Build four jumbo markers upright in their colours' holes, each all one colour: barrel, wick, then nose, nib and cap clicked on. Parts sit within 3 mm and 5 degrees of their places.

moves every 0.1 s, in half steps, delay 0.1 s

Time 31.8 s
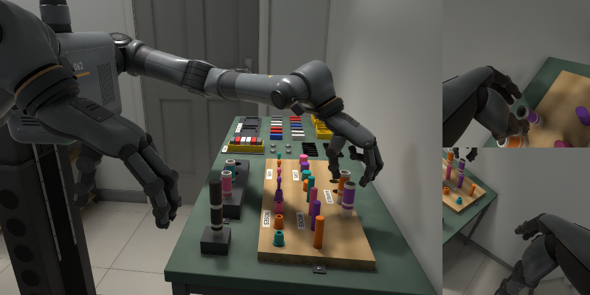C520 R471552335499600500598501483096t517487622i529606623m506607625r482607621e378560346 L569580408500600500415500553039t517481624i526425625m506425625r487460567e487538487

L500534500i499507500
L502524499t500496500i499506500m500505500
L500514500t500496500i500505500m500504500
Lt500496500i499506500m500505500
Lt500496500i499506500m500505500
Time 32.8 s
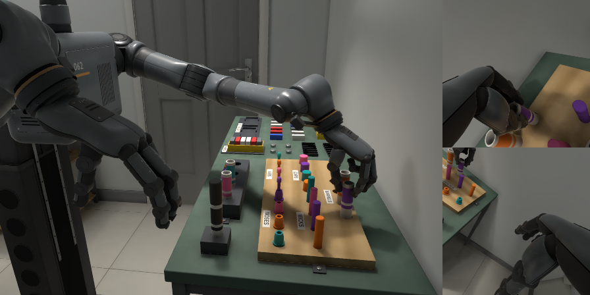C520 R471552335499600500598501483096t517487622i529606623m506607625r482607621e378560346 L569588408500600500415500553018t517473624i525440626m506438625r487460567e486541486

L500462500t503470488i499515494m500512494e509482511
L498448501498502501500t503472489r500500497
L491434508498508501500i499516494m500514494r500500497
L481424516500514500500t504473490r500500497
L464430533500518500500r500500497
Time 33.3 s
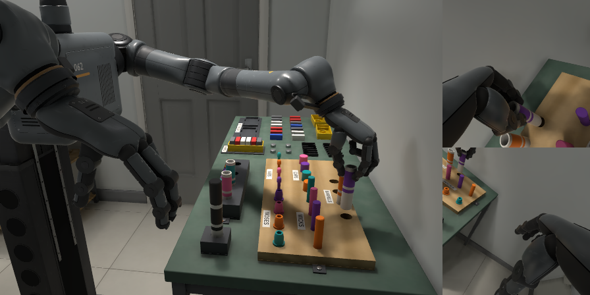C520 R471552335499600500598501483096t517487622i529606623m506607625r482607621e379561346 L568576408499600500417500555014t516470623i525440625m506438624r487460563e489537490

L445442548500520500500
L431462561500522500500r500499497
L425478567498522501500
L423494566499522503500e491530596
L422504564501522502500r500499498
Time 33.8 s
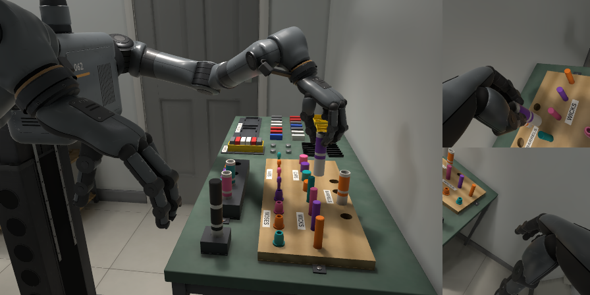C520 R471552335499600500598501483096t517487622i529606623m506607625r482607621e379561346 L553562422501600499428502570014t516470623i525440625m506438625r487459558e491543513

L421512567501520502500
L421516567501520502500
L423520566501522502500
L424524565501522502500
L423528563499522503500
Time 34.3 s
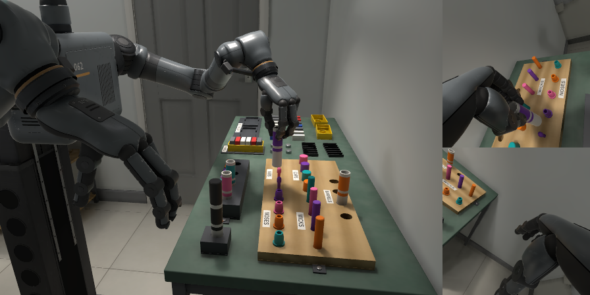C520 R471552335499600500598501483096t517487622i529606623m506607625r482607621e379560346 L532565440501600499444502583014t516470623i525440625m506438625r486458556e484551537

L425530562499522503500
L429534560501520502500
L435534554501518502500
L451530543501516502500
L468524528501510502500
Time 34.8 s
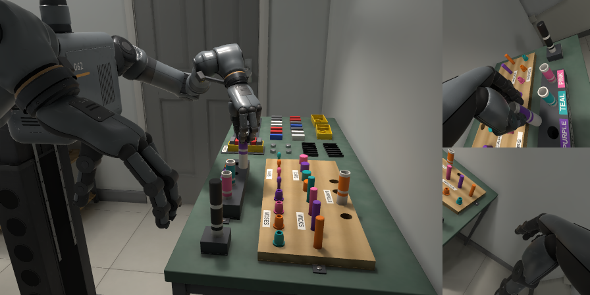C520 R471552335499600500598501483096t517487622i529606623m506607625r482607621e379560346 L513573456501600498460502592014t516470623i525440625m506438625r486458556e469556557

L485516514501504502500
hold
hold
hold
L498504497503500501500
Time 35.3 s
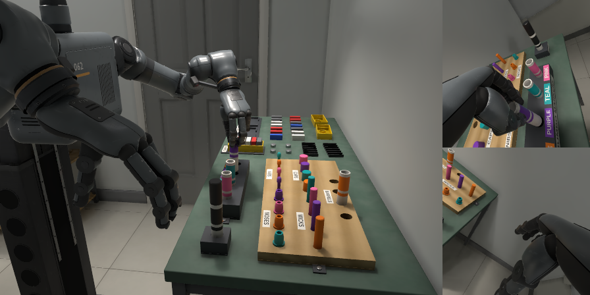C520 R471552335499600500598501483096t517487622i529606623m506607625r482607621e379560346 L508576460500600498465502594014t516470623i525440625m506438625r487458556e465557562

L498508497t505473489m500514493r500499500
L501516497502500499500
L502526499
L500532500
L498532501
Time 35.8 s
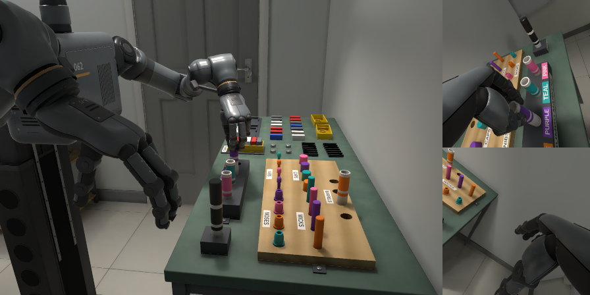C520 R471552335499600500598501483096t517487622i529606623m506607625r482607621e378560346 L508580460500600500465500594014t517470623i525440625m506439624r486457556e465558561

L498530501
L499526498
L499516498
hold
hold
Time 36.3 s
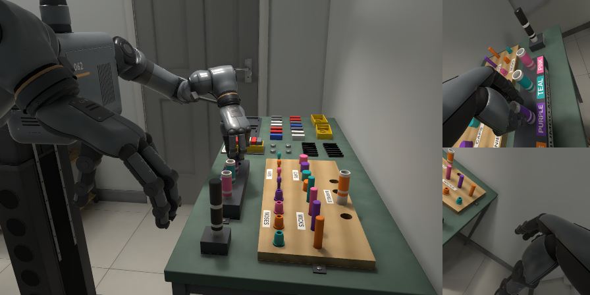C520 R471552335499600500598501483096t517487622i529606623m506607625r482607621e379560346 L508587459500600500465500594014t518470623i525440625m506439624r486457556e462560561

L501500502t502479493i499512496m500510495
L501498502t501493499i500504499m500504499
L500494500t500501500i500499500m500499500
L500490500t500501500i500499500m500499500
L500476500t500501500i500498500m500498500
L503462498t500501500i500498500m500498500
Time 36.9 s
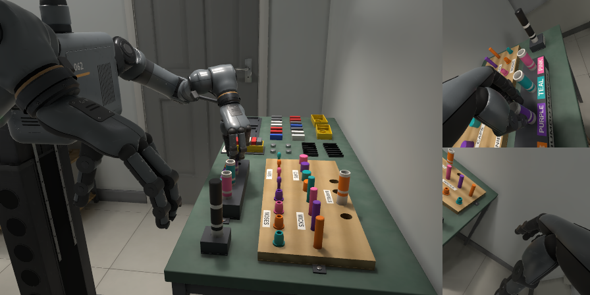C520 R471552335499600500598501483096t517487622i529606623m506607625r482607621e379560346 L508586460501600500465500594018t517472624i525438625m506437625r486457556e463560561

L517450490500498500500t500504500i501493500m500494500r500501502
L535446480500494500500t500510500i501488500m500489500r500501505
L559452466500492500500t500507500m500491500r500501505
L578464455500490500500r500501505
L586476450500490500500r500501505
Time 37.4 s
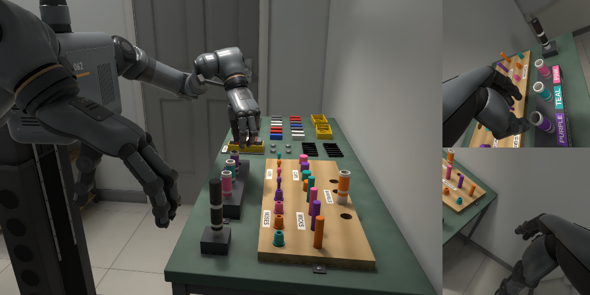C520 R471552335499600500598501483096t517487622i529606623m506607625r482607621e379560346 L516574455500600500461500592037t517480624i526427625m506427625r487458561e472556555

L589484450500490500500r500501504
L589488450500490500500r500501503
L591494449499490498500
L590502448499490498500
L591506449499490498500
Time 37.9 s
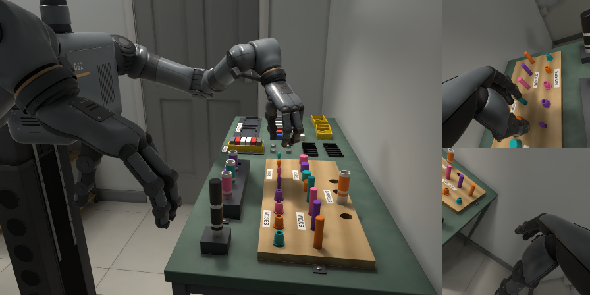C520 R471552335499600500598501482096t517487622i529606623m506607625r482607621e378560346 L540569441499600501453499588039t517481624i526425625m506425625r487460566e485550535

L591510449499490498500
L589518450499490498500
L584528453499492498500
L574536459498492497500
L551540472498492497500
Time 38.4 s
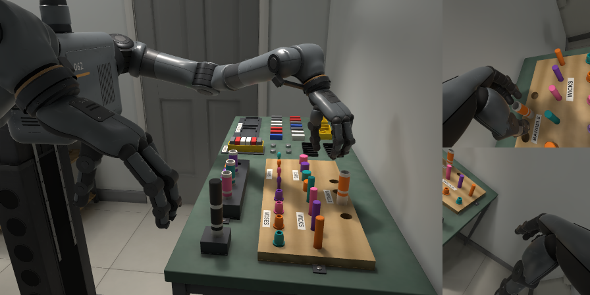C520 R471552335499600500598501483096t517487622i529606623m506607625r482607621e378560346 L564573427498600501446498584039t517481624i526425625m506425625r487460566e491542511

L529538486499494498500
L511524496
hold
L501502502
hold
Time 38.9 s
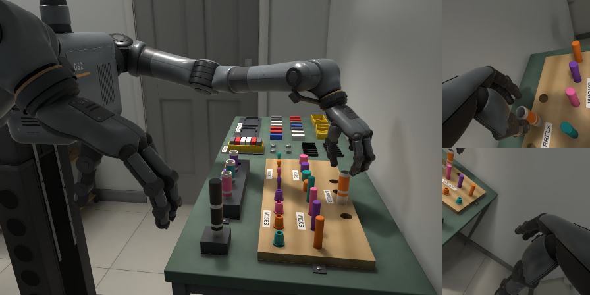C520 R471552335499600500598501483096t517487622i529606623m506607625r482607621e378560346 L571581423499600500443499582039t517481624i526425625m506425625r487460566e491540500

hold
hold
hold
hold
hold
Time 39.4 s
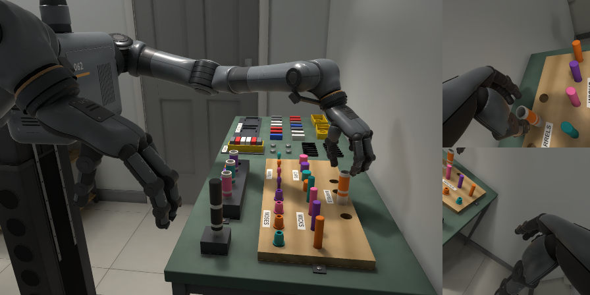C520 R471552335499600500598501483096t517487622i529606623m506607625r482607621e379560346 L571581423499600500442499582039t517481624i526425625m506425625r487460566e491540501

hold
hold
hold
hold
hold
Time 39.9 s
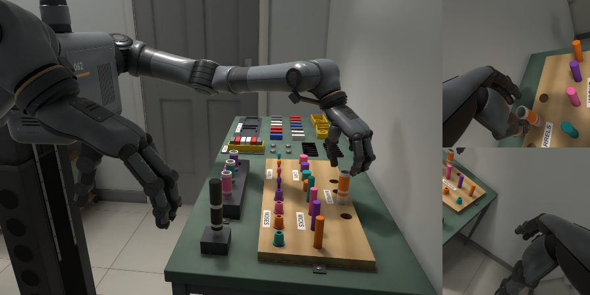C520 R471552335499600500598501483096t517487622i529606623m506607625r482607621e379560346 L571581423499600500442499582039t517481624i526425625m506425625r487460566e491540501

L500518500t500499500i500503499m500501500
L501534502502500499500t500495500i499507499m500505500
L501534502
L500522500t500495500m500505500
L500512500t500496500i500504500m500505500
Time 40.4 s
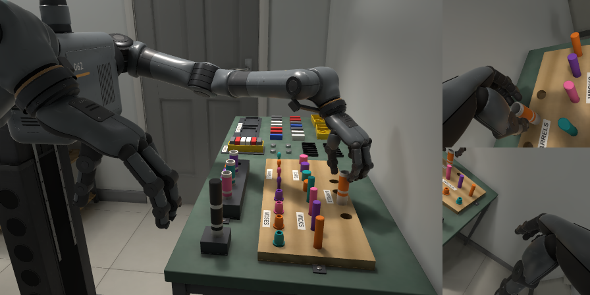C520 R471552335499600500598501483096t517487622i529606623m506607625r482607621e379560346 L571586423499600501443499582031t517477624i526431624m506429625r487460566e490542500

L500506500t500496500m500505500
Lt500496500i500504500m500505500
Lt500496500i500504500m500505500
Lt500496500i500504500m500505500
L498498501t499500500i500504500m500501500
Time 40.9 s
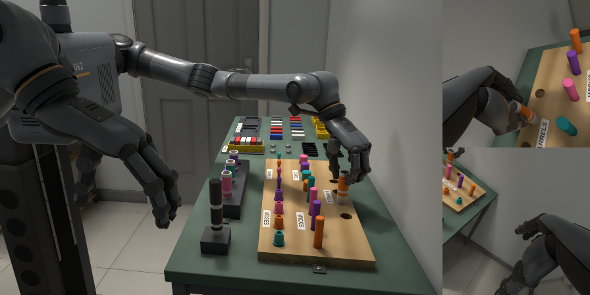C520 R471552335499600500598501483096t517487622i529606623m506607625r482607621e379560346 L571588423499600501443499582019t517472624i525436624m506437625r487460566e490542499

L499488503t500494499i500501500m500503499
L501476502t501482495i500506498m500507497r500500498
L500462500t503472490i499510496m500512494r500500497
L497450502t503472489i499513495m500514493r500500497
L480442517499504498500t503473489i499515495m500515493r500500497
